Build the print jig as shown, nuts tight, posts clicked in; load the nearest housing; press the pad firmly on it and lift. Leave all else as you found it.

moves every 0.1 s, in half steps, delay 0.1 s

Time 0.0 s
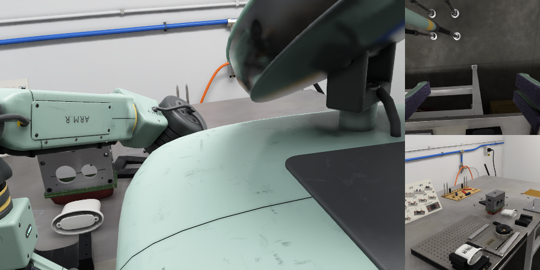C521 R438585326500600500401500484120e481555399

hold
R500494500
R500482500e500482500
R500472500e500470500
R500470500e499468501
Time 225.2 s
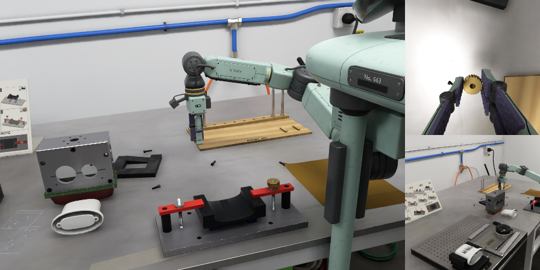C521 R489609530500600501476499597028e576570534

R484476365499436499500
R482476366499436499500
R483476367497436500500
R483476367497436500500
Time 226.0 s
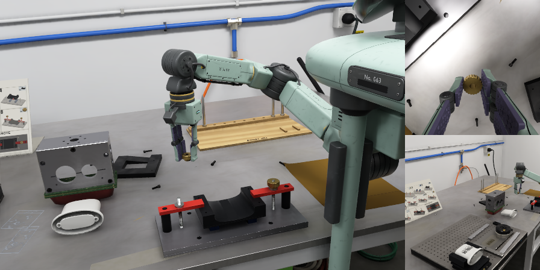C521 R482599474500600500408500538028e552565524

R483478367497436500500
R485480372500438500500
R487494383500450500500
R488508406499464501500
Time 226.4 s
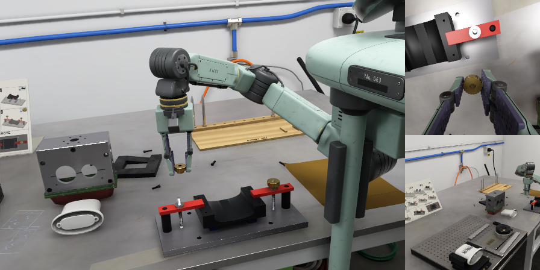C521 R478595447500600501400500494028e535563511

R493510444497480500500
hold
hold
hold
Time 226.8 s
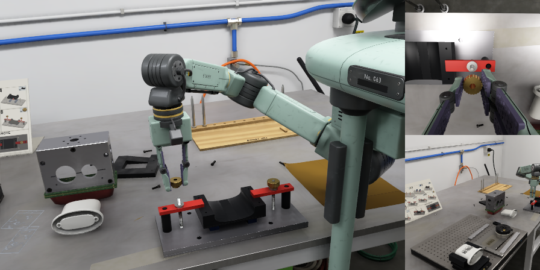C521 R477596434501600500403501477028e527563503

hold
hold
R505502488
R508506476
R507516478
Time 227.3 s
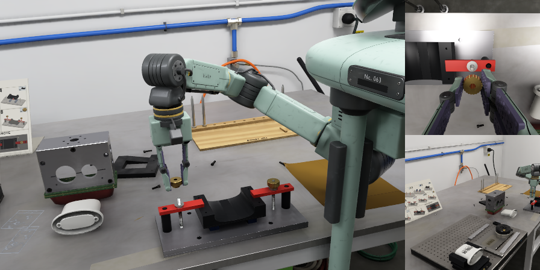C521 R477596433501600500403500477028e527563503

R502526490
R500530500
R501526501
R500522500
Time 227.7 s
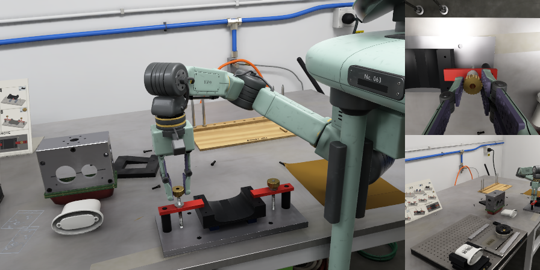C521 R478601430500600500403500477028e526565503

R500518500
R500512500
hold
hold
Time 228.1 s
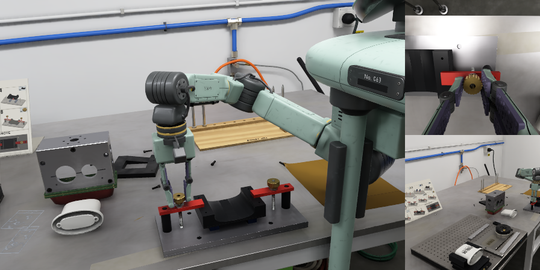C521 R478605430500600500403500477028e526566503

R500500500500544500500
R500500500500588500500
R500500500500606500500
R500500500500610500500e519466497
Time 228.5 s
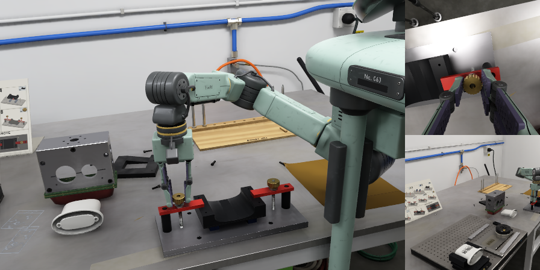C521 R478605430500600500400500506028e527564503

R500500500500610500500e506490500
R500500500500610500500e503494500
R500500500500610500500e497504500
R500500500500610500500e501496499
